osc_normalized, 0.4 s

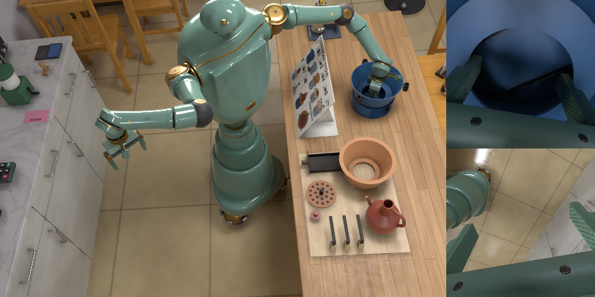R 197 -578 542, 0 0 -100, 0 -100 0, 110. L 387 569 69, -1 -1 -100, 42 -91 0, 90. Base. Camera 1137 -716 1821, -48 26 -84, 62 77 -12

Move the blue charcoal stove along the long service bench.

[0.000, 0.000, 0.000, 0.000, 0.000, 0.000, -1.00, 0.001, 0.000, 0.022, -0.005, -0.002, 0.003, -0.50, 0.000, 0.000, 0.000]
